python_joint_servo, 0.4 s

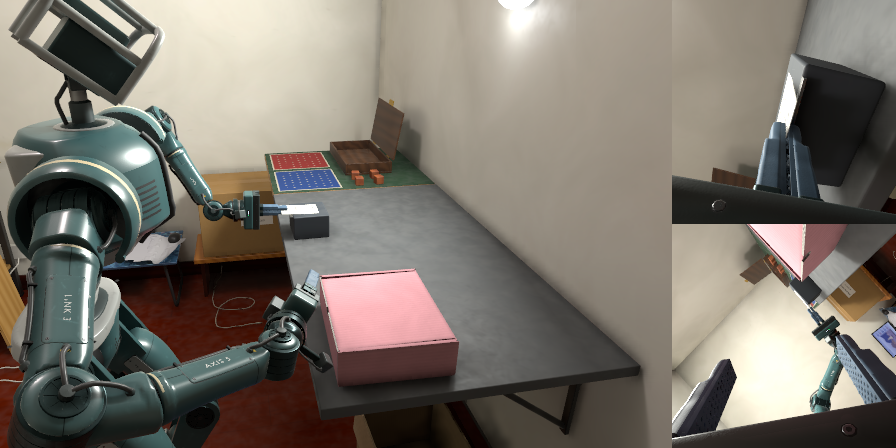R joints 8 70 -33 115 -24 37 -161, 393 -167 157, 30 95 -12, -51 5 -86, 88. L joints 66 88 -125 106 -78 -57 69, 425 465 80, 100 -1 -6, -6 0 -100, 0. Torso joints 390. Base. Camera 294 -991 666, 18 90 -40, 98 -20 0
right.servo_j([0.135, 1.227, -0.569, 2.006, -0.412, 0.651, -2.813])
right.gripper.move(0.088)
left.servo_j([1.157, 1.543, -2.188, 1.855, -1.361, -1.000, 1.210])
left.gripper.move(0.000)
torso.move(0.390)
base.move(0.000, 0.000, 0.000)

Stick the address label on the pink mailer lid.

left.servo_j([1.192, 1.647, -2.140, 1.945, -1.331, -0.830, 1.158])
left.gripper.move(0.004)
